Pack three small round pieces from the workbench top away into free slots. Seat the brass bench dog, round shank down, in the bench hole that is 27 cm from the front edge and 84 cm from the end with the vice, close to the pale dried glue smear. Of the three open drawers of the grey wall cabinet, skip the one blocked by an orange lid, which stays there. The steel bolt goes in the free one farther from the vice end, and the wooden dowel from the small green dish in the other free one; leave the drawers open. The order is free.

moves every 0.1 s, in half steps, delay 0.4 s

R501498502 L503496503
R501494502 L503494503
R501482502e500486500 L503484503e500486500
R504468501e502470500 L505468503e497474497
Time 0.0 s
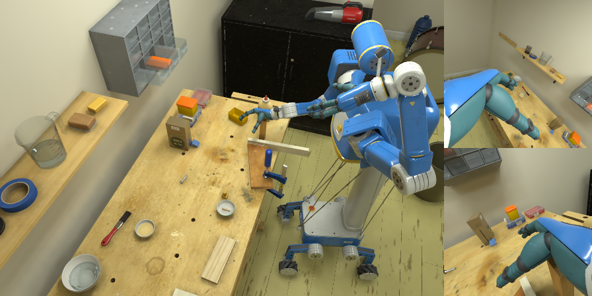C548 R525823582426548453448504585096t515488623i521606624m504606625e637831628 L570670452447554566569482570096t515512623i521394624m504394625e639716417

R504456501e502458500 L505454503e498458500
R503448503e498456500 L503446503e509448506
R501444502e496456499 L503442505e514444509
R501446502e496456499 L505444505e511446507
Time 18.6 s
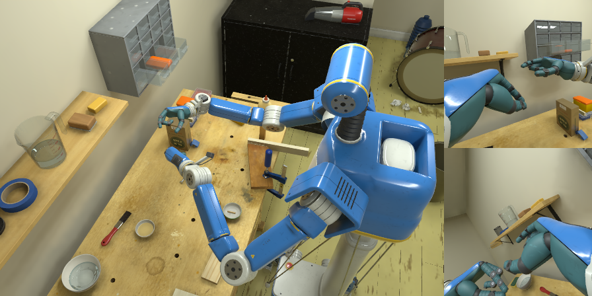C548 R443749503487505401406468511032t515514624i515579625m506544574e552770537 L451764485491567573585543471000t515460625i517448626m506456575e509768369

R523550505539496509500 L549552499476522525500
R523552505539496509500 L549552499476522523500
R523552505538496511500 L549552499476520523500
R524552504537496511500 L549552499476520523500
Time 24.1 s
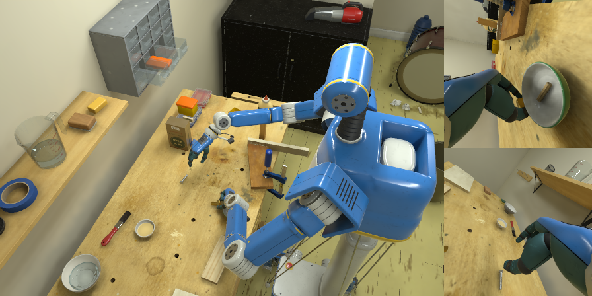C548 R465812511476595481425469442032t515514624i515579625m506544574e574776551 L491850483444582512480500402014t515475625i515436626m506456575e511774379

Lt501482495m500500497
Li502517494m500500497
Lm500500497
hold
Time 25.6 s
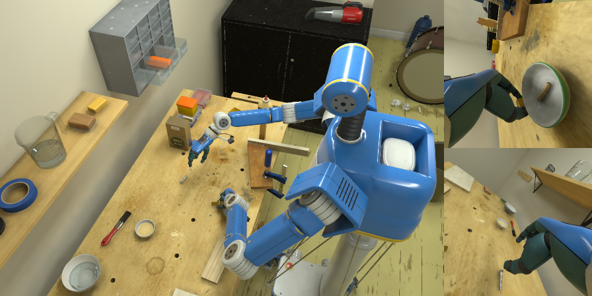C548 R465812511476595481425469442032t515514624i515579625m506544574e574776551 L491850482444582512480500402011t515473624i515438625m507456563e511774379

L480464489500482482500
L479474491499476477500
L479478491500474473500
L478480489500472473500
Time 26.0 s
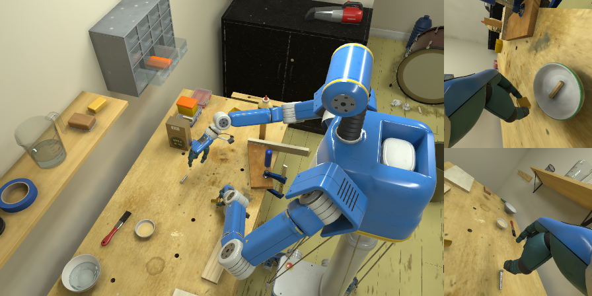C548 R465812511476595481425469442032t515514624i515579625m506544574e574776551 L490842482445583510482500402011t515473624i515438625m507456563e508770377

L478482487500472473500
L477484486500472473500
L476484488500474473500
L477486486500474473500
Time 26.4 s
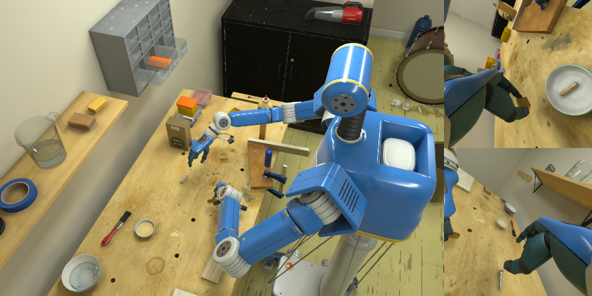C548 R465812511476595481425469442032t515514624i515579625m506544574e574776551 L485838480459591502499502400011t515473624i515438625m507456563e504765376

L475486486500474473500
L475488486500472473500
L475492486500474473500
L475492486502474474500
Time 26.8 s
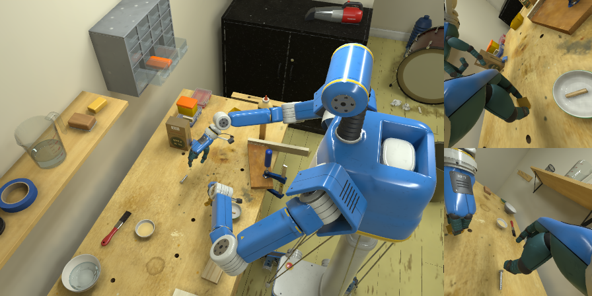C548 R465812511476595481425469442032t515514624i515579625m506544574e574776551 L481835477478597496518500402011t515473624i515438625m507456563e502761376

L475494484508476473500
L475496482514478475500
L476496480520480476500e502494482
L476498480522480476500
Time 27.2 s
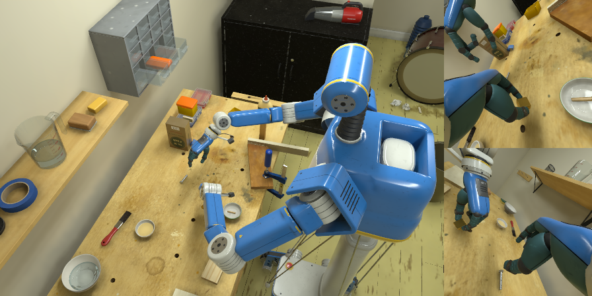C548 R465812511476595481425469442032t515514624i515579625m506544574e574776551 L476834474499600494537495407011t515473624i515438625m507456563e500758377

L476500480522480476500
L477502482524480477500
L477502482524480477500
L478506480524482477500
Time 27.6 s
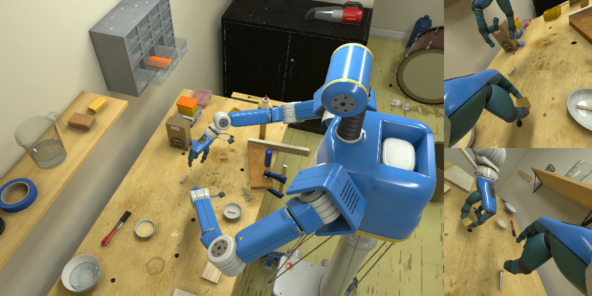C548 R465812511476595481425469442032t515514624i515579625m506544574e574776551 L471834471517598506550496413011t515473624i515438625m507456563e500757374

L478506480522482476500
L480508481522480476500
L481508483524480477500
L481510483524482477500
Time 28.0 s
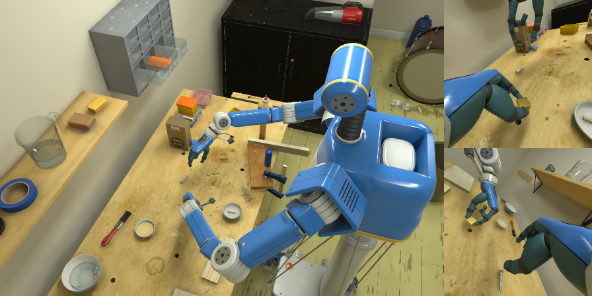C548 R465812511476595481425469442032t515514624i515579625m506544574e574776551 L467835468532591525562500421011t515473624i515438625m507456563e503759370

L481512485519484480500
L483518486514488485500
L490524491508492492500
L499528498
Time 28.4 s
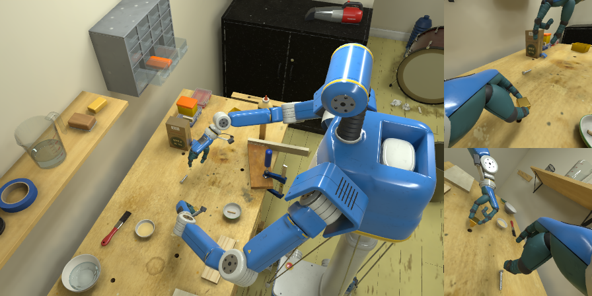C548 R465812511476595481425469442032t515514624i515579625m506544574e574776551 L462837465542579545572501431011t515473624i515438625m507456563e509767369

L502516500
hold
hold
hold
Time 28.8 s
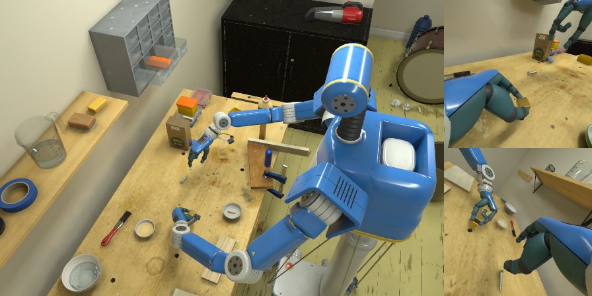C548 R465812511476595481425469442032t515514624i515579625m506544574e574776551 L459841463545570555577500436011t515473624i515438625m507456563e513774373

hold
hold
hold
hold
L502498500
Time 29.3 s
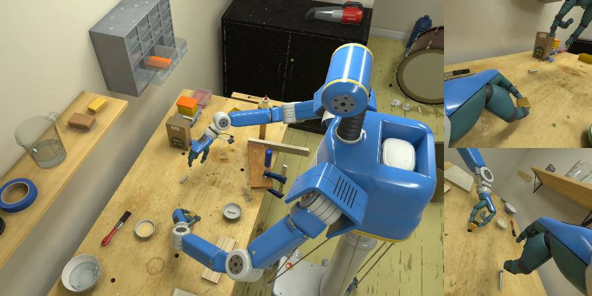C548 R465812511476595481425469442032t515514624i515579625m506544574e574776551 L459843463545571555577500436011t514473624i515438625m507456563e514775374

L504502501500500498500
L504504501
L502506500500500498500
L500508500
L502506500
L504506499
L504506499
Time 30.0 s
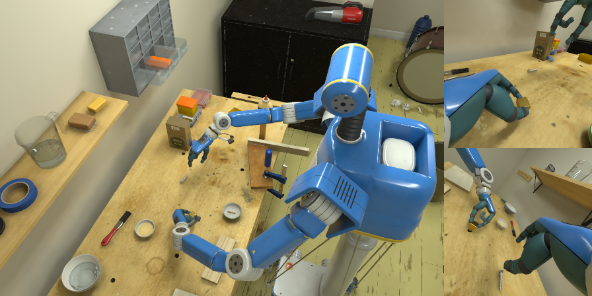C548 R465812511476595481425469442032t515514624i515579625m506544574e574776551 L459844463546570555577499436011t514473624i515438625m507456563e514776375

L502508499
L502508500
L502506500
L502506500
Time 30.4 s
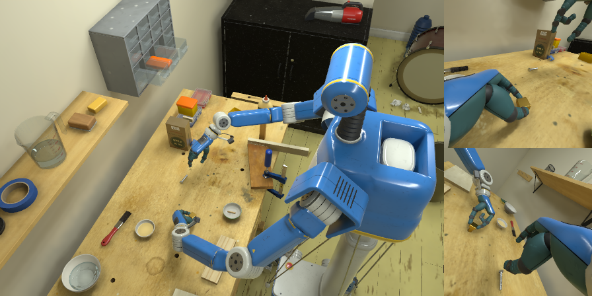C548 R465812511476595481425469442032t515514624i515579625m506544574e574776551 L459846463546570555577499436011t515473624i515438625m507456563e514776377

L502506499t503482495i503516495m500499500
L502506500
L502508500
L502508500
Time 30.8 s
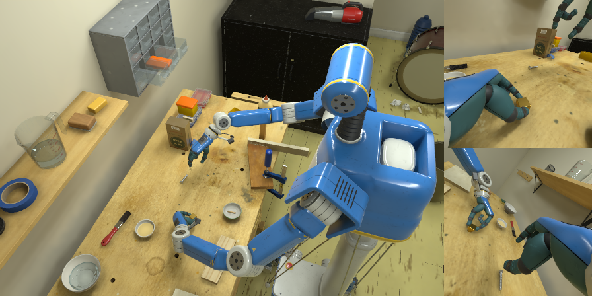C548 R465812511476595481425469442032t515514624i515579625m506544574e574776551 L459848463546570555577499436011t515473624i515438625m507456563e515777379

L502508500
L502508500
L504506501
hold
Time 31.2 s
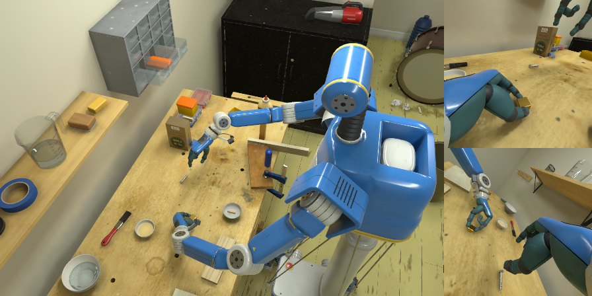C548 R465812511476595481425469442032t515514624i515579625m506544574e574776551 L459850463546570555577499436012t515473624i516438625m507455563e515778381

L502496500
hold
hold
hold
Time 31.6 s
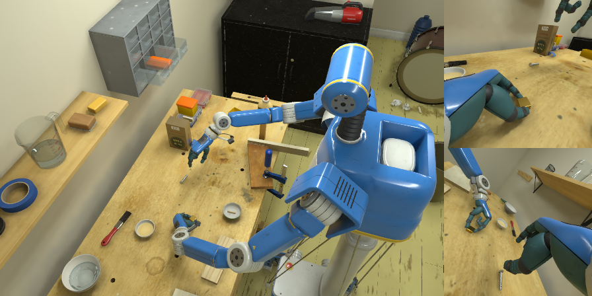C548 R465812511476595481425469442032t515514624i515579625m506544574e574776551 L459852463546570555577499436012t515473624i516438625m507455563e515779383

hold
hold
L503498503t502487497i501511497
Lt500496499i500503499
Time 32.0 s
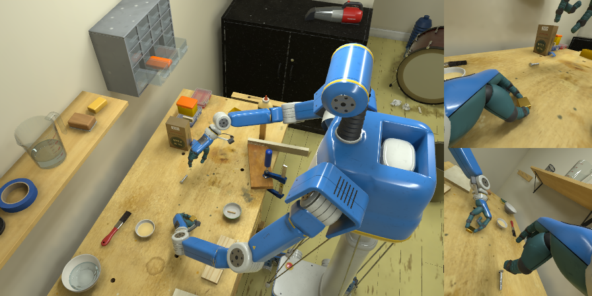C548 R465812511476595481425469442032t515514624i515579625m506544574e574776551 L459852463546570555577499436012t515473624i516438625m507455563e515779383

Lt500501500i500499500
Lt500503500i500497500
Lt500505500i500493500
Lt500518500i500478500m500501505
Lt501532499i500470500m500502507
L502496499t501540496i500469500m500501508
Lt501526497i500479499m499500506
Lt499507499m499500504
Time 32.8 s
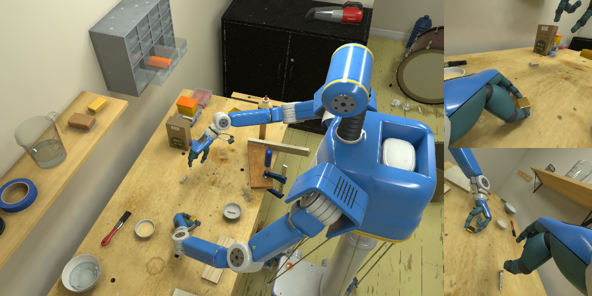C548 R465812511476595481425469442032t515514624i515579625m506544574e574776551 L459852463546570555577499436017t515477624i516435625m507455563e515779383

Lt499496501i499497499m500500503
Lt499494502
L500492498
L496472491
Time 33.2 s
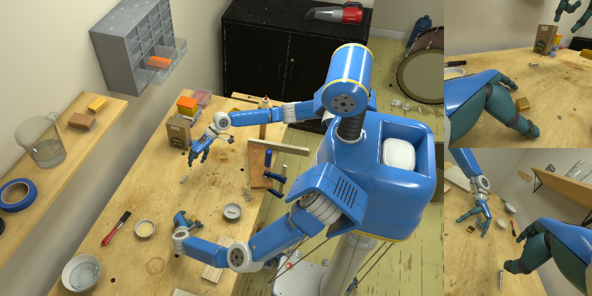C548 R465812511476595481425469442032t515514624i515579625m506544574e574776551 L459852463546570555577499436071t516515622i516399625m507457571e515779383

L495454486500502502500i500498499
L505446489494504507500
L521450497491508512500
L530458503487514520500i500496499
